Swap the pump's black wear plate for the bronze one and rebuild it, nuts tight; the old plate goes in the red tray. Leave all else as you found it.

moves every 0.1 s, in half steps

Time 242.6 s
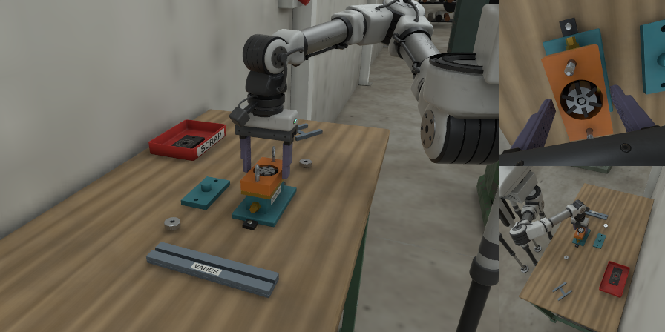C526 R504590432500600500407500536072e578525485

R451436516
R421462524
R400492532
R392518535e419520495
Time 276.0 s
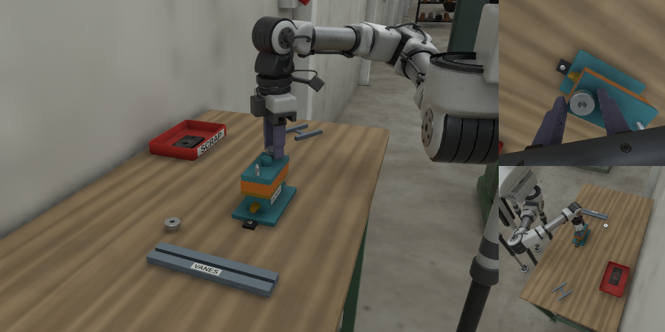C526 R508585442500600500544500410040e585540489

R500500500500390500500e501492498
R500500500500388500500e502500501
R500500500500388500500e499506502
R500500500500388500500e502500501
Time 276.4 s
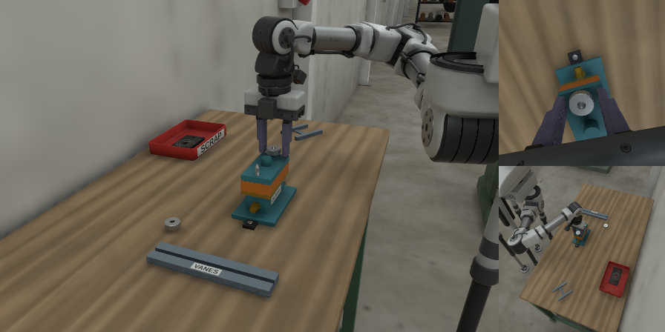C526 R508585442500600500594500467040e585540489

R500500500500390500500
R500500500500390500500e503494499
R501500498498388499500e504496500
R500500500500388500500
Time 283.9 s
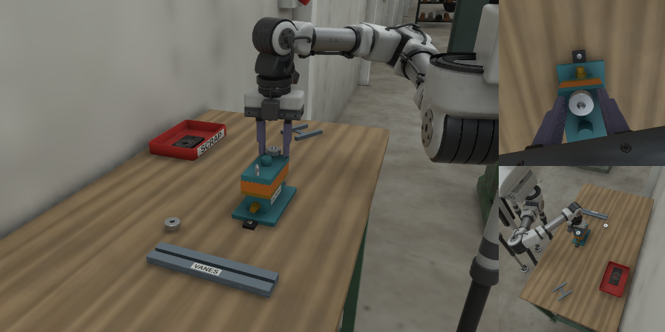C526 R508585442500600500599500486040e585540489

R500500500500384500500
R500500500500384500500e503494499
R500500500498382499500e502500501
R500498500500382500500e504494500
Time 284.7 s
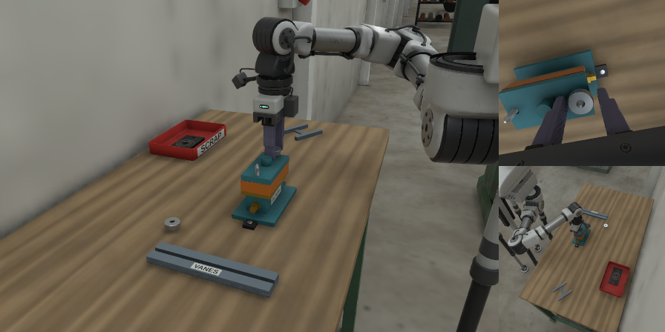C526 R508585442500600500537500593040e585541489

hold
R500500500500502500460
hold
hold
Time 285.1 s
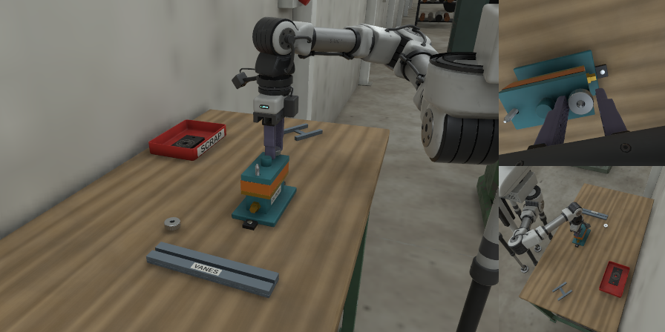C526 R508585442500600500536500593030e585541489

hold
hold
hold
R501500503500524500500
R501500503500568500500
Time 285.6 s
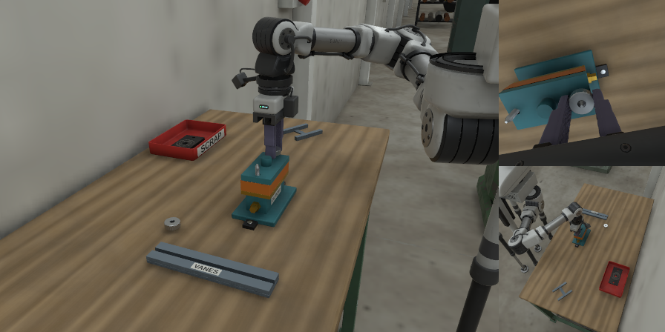C526 R508585442500600500541500591028e585541489

R501500503500604500500e514452489
R501500503501620498500
R501500503501622498500
R501500503500620500500
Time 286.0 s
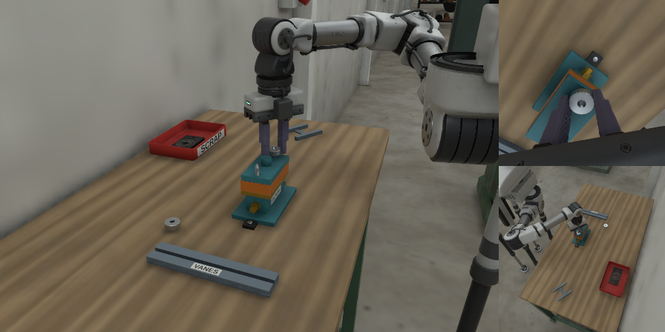C526 R508585442500600500593500538028e587531487

R501500503500620500500
R501500503501620498500e503478493
R501500503501622498500e502488496
R501500503501622498500e499502502
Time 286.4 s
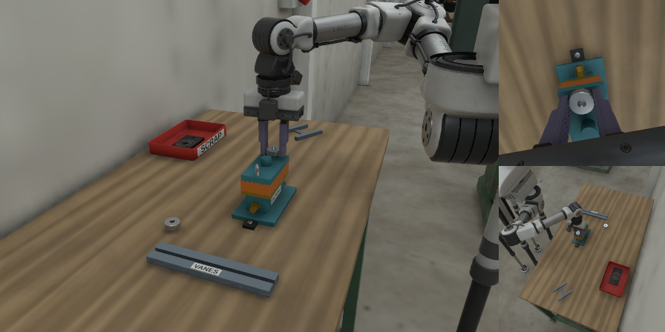C526 R508585442500600499590500457028e588526485

R501500503501620498500e501494498
R501500503501620498500e499504502
R502500501501620498500e501494498
R502500501501622498500e499502502
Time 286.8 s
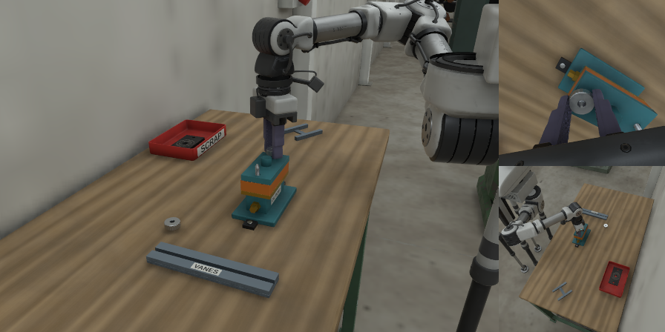C526 R508585442500600500529500404028e589526485

R502500501501620498500e501492498
R502500501501620498500e499502502
R502500501500610500500
R502500501500594500500e502502501
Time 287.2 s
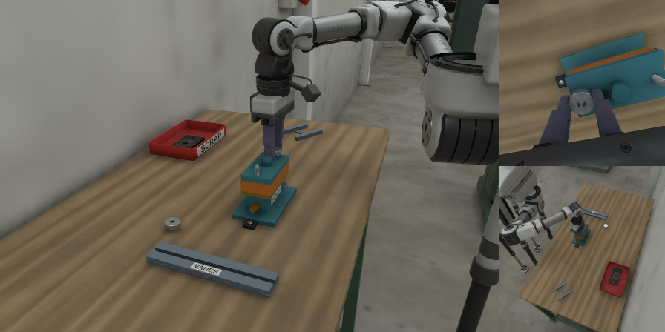C526 R508585442500600500451500413028e589525484

R502500501500580500500e498510504
R502500501498576499500
R502500501498576499500e500502500
R502500501500576500500e499506502
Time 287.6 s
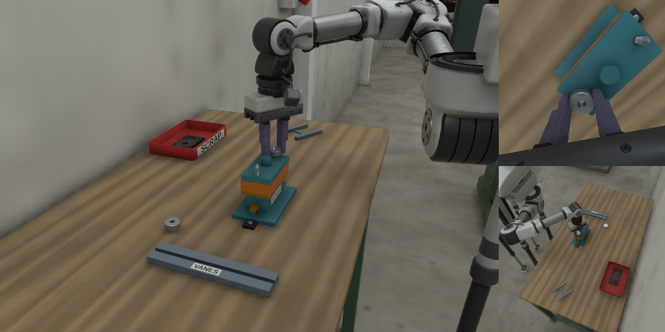C526 R508585442500600500413500451028e589525485

R502500501501576498500
R502500501501578498500e500498500
R502500501500578500500e499508502
R501500503500578500500
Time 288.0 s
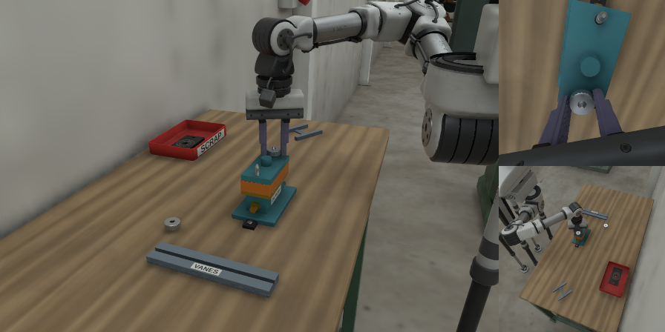C526 R508585442500600500400500501029e588526485

R501500503500560500500
R502500501500532500500
hold
hold
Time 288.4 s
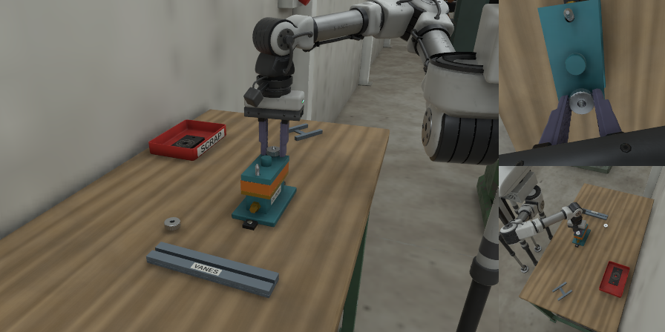C526 R508585442500600500404500526029e589524484

R500500500500504500511
hold
hold
hold
hold
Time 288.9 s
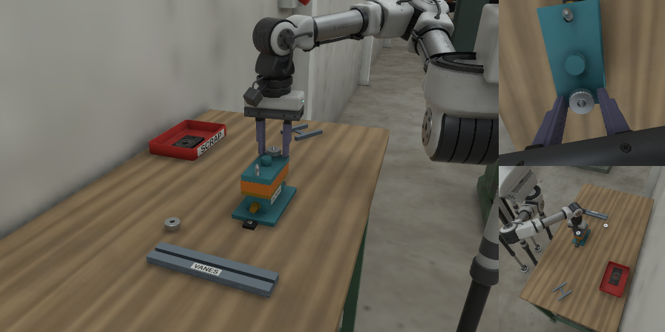C526 R508585442500600500404500528040e589523484

hold
R500496500500498500500
R501480498500486500500
R499462497500468500506e495506502
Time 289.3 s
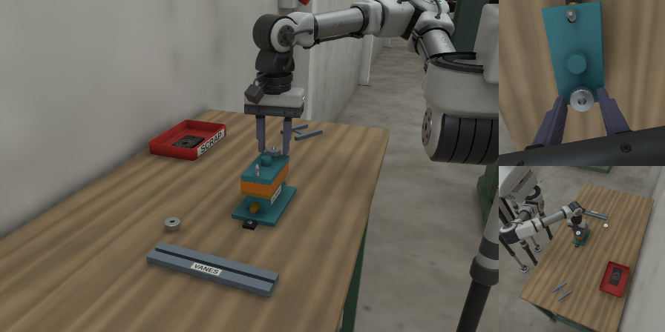C526 R508583442500600500402500522040e589523484

R487446490500444500500e474508504
R470446480500424500500e449510506
R446474465501408498500e413518507
R427510452500400500500
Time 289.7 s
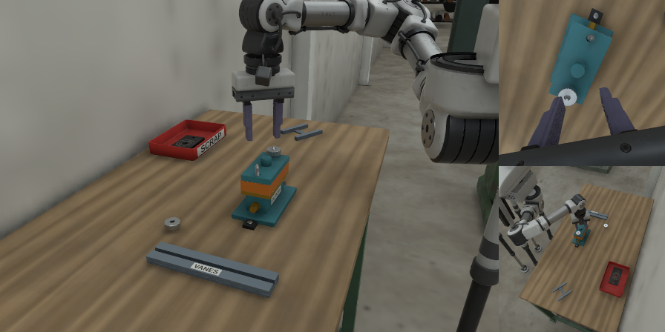C526 R501575437500600500405500468046e580526485

R419532446500396500500
R419536446500394500500
R419536446500394500500
R419536446499396502500
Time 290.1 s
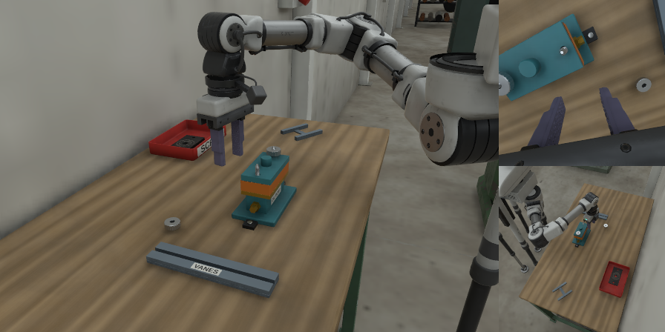C526 R484582426501600500452500412046e556534484

R417536445499396502500
R419536446499396502500
R419536446499396502500
R422540450499398502500
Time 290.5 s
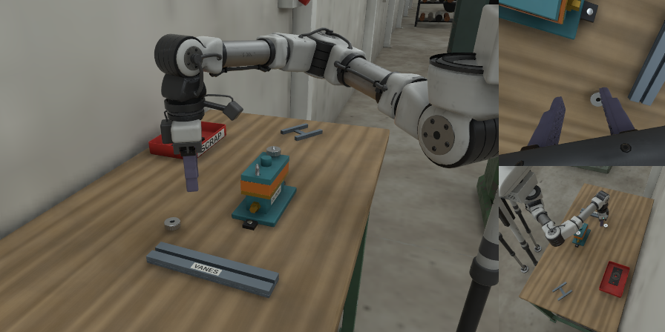C526 R468590415501600500522500403046e536541477

R435550458499408502500
R454556471499422502500
R476552485499446502500
R492540494501466503500
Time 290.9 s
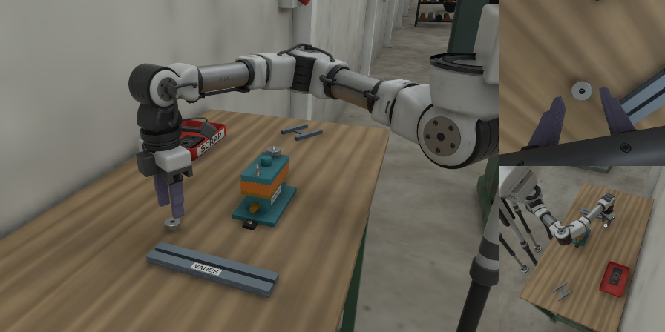C526 R460600410501600500565499424046e526548471

R498522499
hold
R499500502500500500500
hold
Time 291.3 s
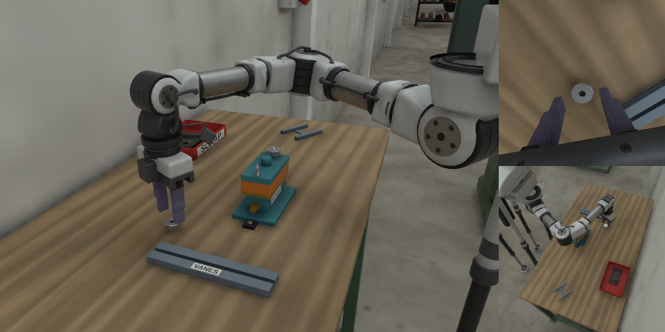C526 R459602410500600500569500427046e526549472

hold
R500514500
R500530500
R500536500e501524503
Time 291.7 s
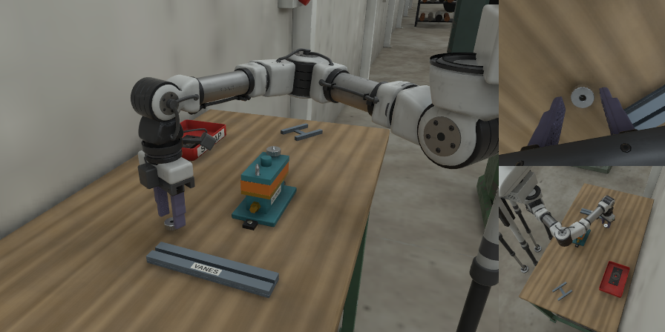C526 R459606410500600500568500427046e526550472

R500528500500500500460e501524503
R500516500500500500460e503514503
R500506500500500500460
hold
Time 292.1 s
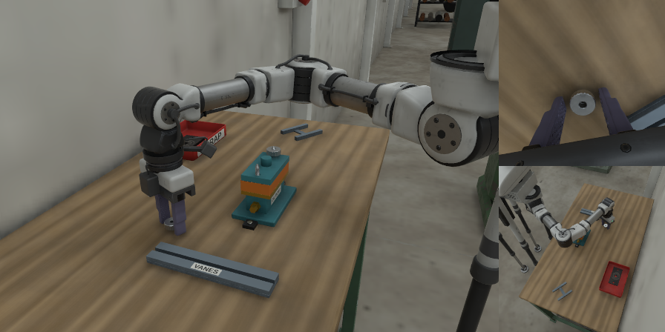C526 R459609410500600500568500427036e526554472

R500498500500500500460
R500500500500500500471
R500496500500498500500
R500484500500486500500
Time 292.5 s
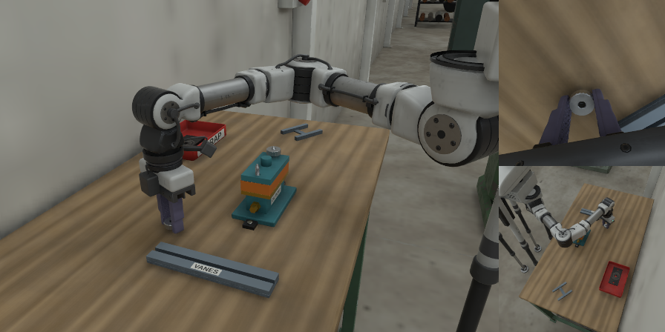C526 R459608410500600500569500428028e526553472

R500464500500470500500
R500444500500448500500
R500428500500428500500
R500416500498412499500
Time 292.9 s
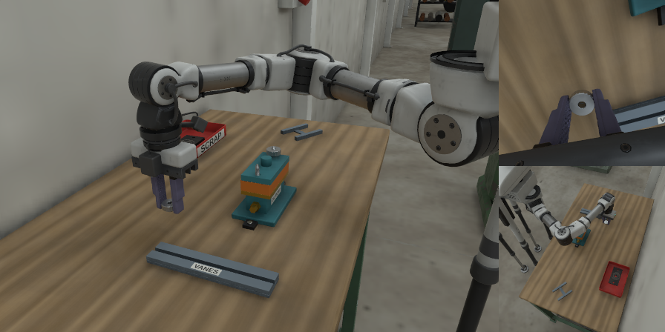C526 R459596410500600500592500461028e526549471

R502410501500406500500e502452495
R510408502500402500500e509440495
R520410504500400500500e521428498
R537418510500400500500e533436508
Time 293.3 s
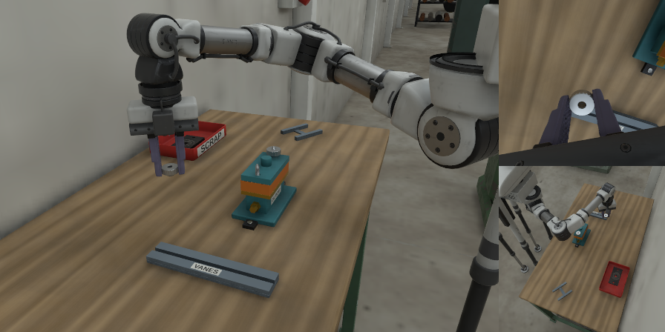C526 R462578411500600500596500528028e527537471

R553432515500402500500e541456516
R571452518500402500500e559468529
R581468521500402500500e562486532
R589484522501400498500e571490536
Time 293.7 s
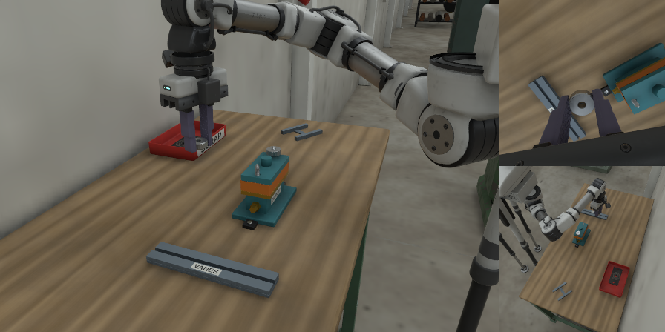C526 R476569414499600500556501583028e538530476

R591494523501400498500e574496535
R590502525501402498500e582490532
R586506523501404498500e576508532
R572520519501412498500e566506523
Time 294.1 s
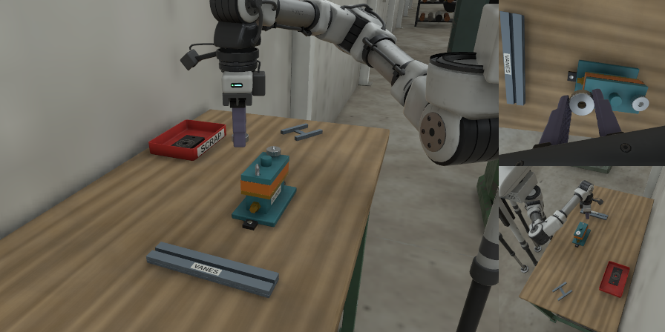C526 R494569419499600500491500600028e554529482

R553532513499426497500e549522522
R531536509498450499500e527528514
R512532503500470500500
R502520501500486500500
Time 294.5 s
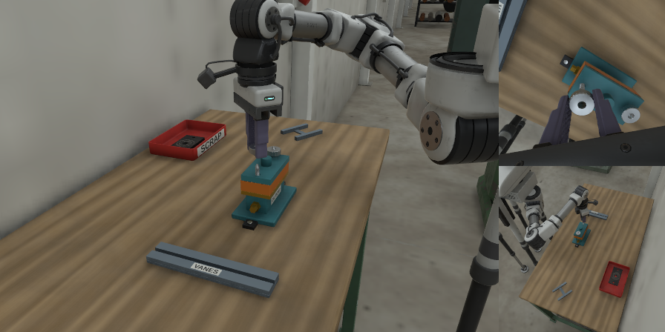C526 R500576420500600500460500592028e561534485

hold
hold
hold
R500508500500494500500
R502516501500488500500
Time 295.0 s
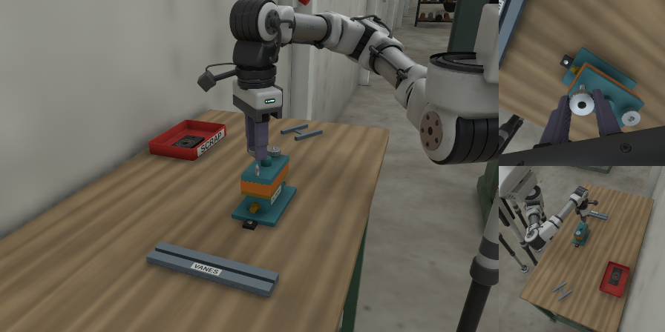C526 R500577420500600500458500591028e560535486

R502520501500488500500
R500520500500492500500
R500520500
R500520500
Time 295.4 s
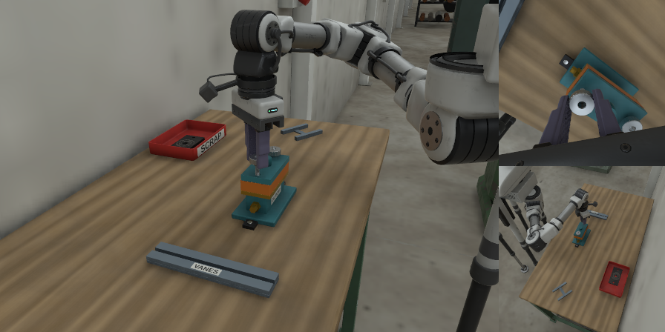C526 R500581420500600500452500588028e560538486

R500520500
R500520500500508500500
R500512500500546500500
R500504500500590500500
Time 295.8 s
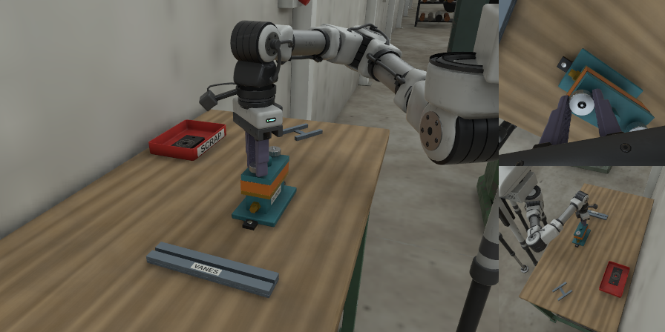C526 R500584420500600500463500593028e561539487

R500500500500614500500
R500500500500620500500e518444488
R500500500500620500500
R500500500500620500500
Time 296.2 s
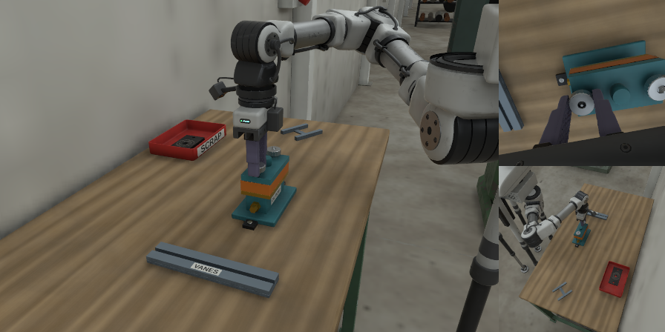C526 R500584421500600500542500591028e564529485

R501500498500620500500e505478494
R501500498500620500500e502486495
R501500498500620500500e497504501
R501500498500620500500e498500499
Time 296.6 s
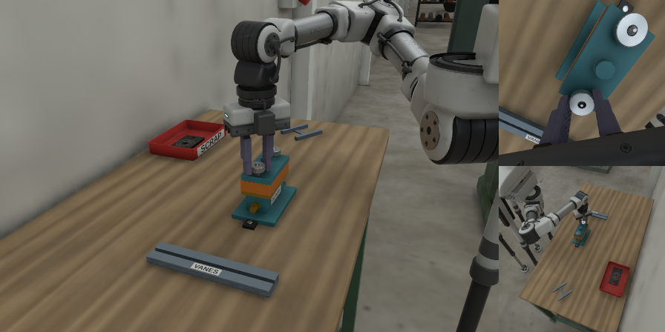C526 R500584421500600500592500539028e565525484

R501500498500620500500e497508503
R501500498498620499500e502500501
R501500498498620499500e498502499
R501500498500620500500e501494498
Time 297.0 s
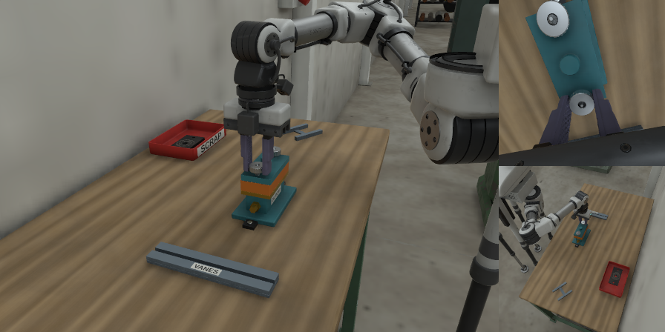C526 R500584421500600500586500449028e565525484

R500500500500620500500e496502498
R500500500500620500500e501496498
R500500500500620500500e496502498
R500500500500620500500e497508503
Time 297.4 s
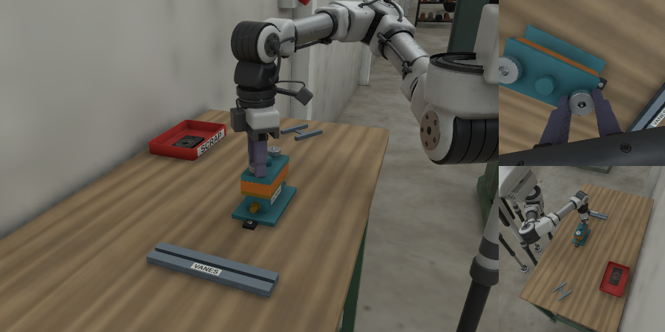C526 R500585421500600500519500402028e565525483

R500500500500620500500e497504501
R500500500500620500500e498502499
R500500500500620500500e501496498
R500500500500620500500e500500500
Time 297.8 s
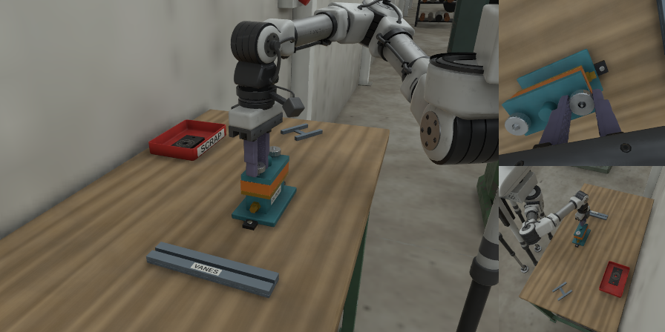C526 R500585421500600500440500420028e565526484

R500500500500620500500e501494498
R500500500500620500500e500500500
R500500500500620500500e501496498
R500500500500612500500
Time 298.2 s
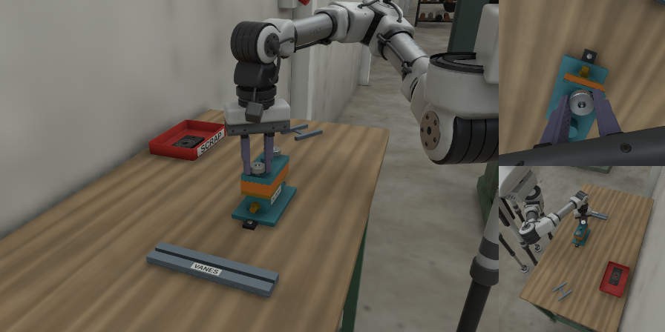C526 R500585420500600500400500491028e565525483

R500500500500574500500
hold
hold
hold
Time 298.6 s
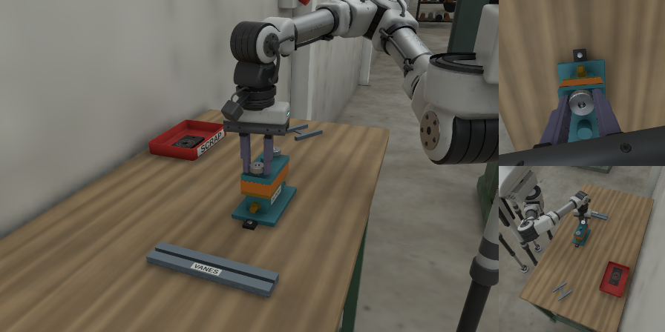C526 R500585421500600500403500523028e566521482

R500500500500500500511
hold
hold
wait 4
R501500503
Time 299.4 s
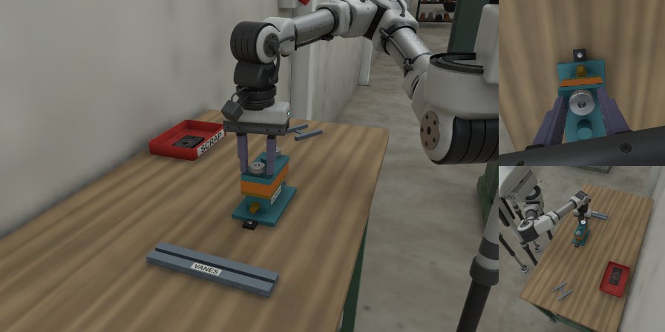C526 R500585421500600500403500523039e566521482

R501500503500476500500
R502500501500432500500e492538514
R500500500500396500500
R500502500500384500500
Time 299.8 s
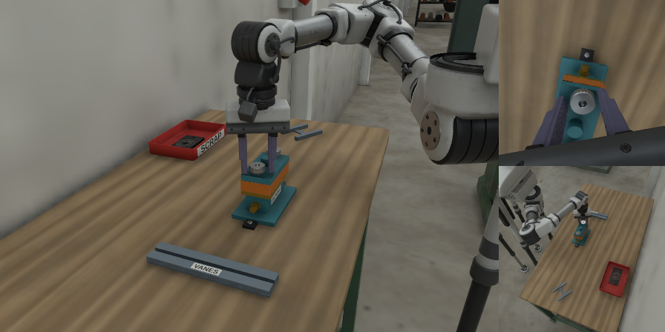C526 R500585421500600500401500483039e565528484

R499500502500382500500
R500500500500382500500
R500500500500382500500
R500500500500382500500e489534506
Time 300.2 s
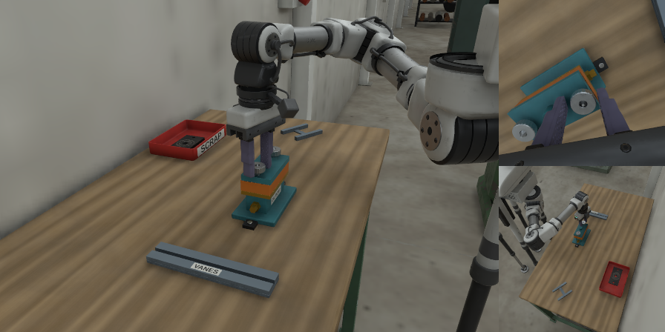C526 R500585421500600500445500416039e562537486

R500500500500382500500e495514502
R500500500500382500500
R500500500500382500500e501494498
R500500500500382500500
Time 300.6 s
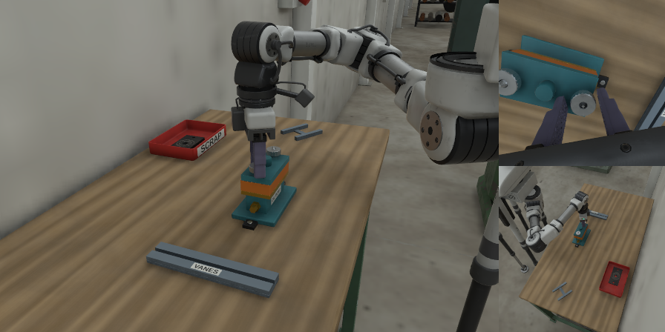C526 R500585421500600500524500403039e561540487

R500498500500382500500e503492499
R501500498500382500500e500500500
R500500500500382500500e502498501
R500500500500382500500e500500500
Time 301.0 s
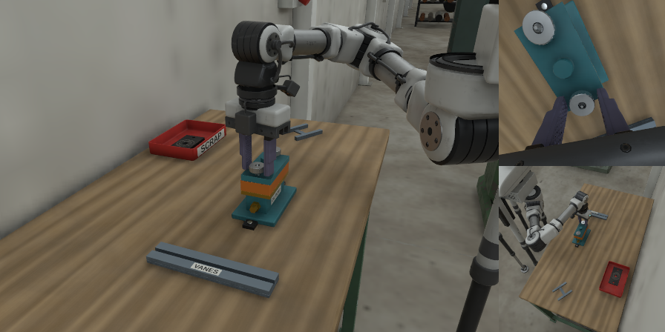C526 R500585421500600500588500452039e561539487

R500500500500382500500e497508501
R500500500500382500500e502498501
R500500500498382499500e497510501
R500500500500382500500e503494499
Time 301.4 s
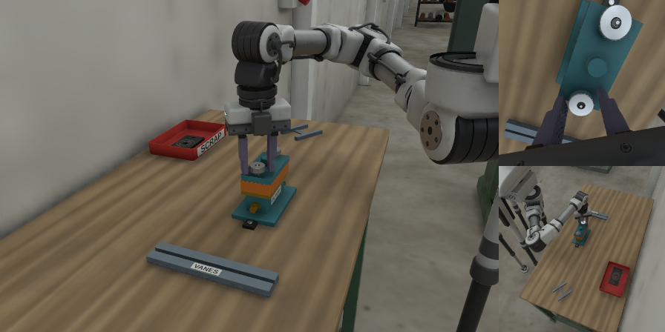C526 R500584421500600500595500532039e561540487

R500500500500382500500e500500500
R500498500500382500500e503484497
R500498500500382500500e500500500
R499500502500382500500e500502500
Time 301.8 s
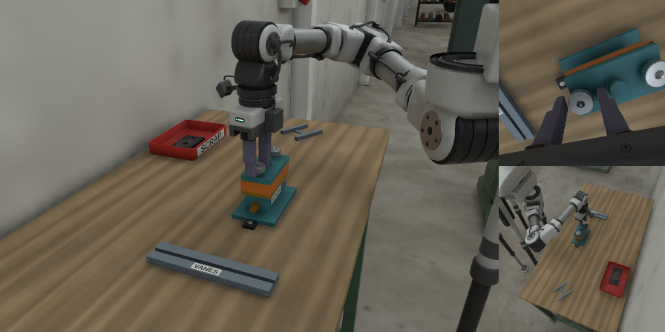C526 R500584421500600500541500591039e561539487

R500500500500380500500e500502500
R500500500500382500500
R500500500500406500500
R500500500500450500500
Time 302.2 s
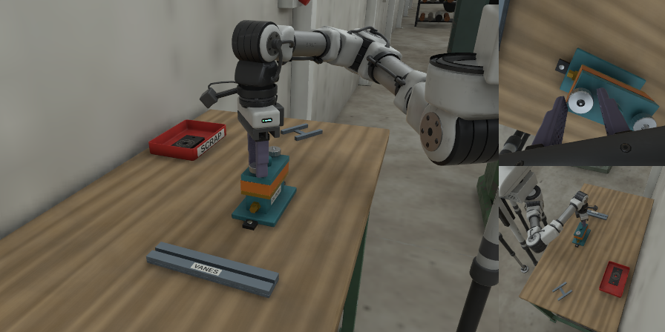C526 R500584421500600500465500594039e560542487

hold
hold
R500500500500500500461
hold
hold
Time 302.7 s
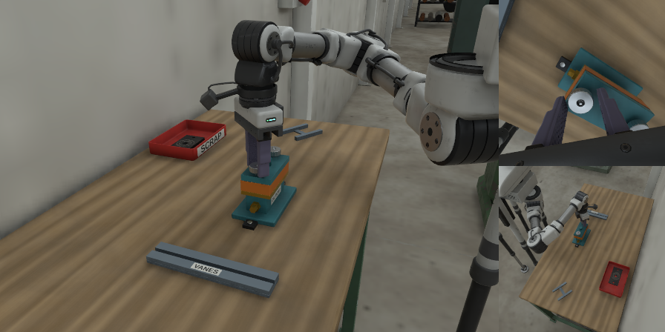C526 R500584421500600500459500591039e560543487

hold
hold
hold
R499500502500526500500
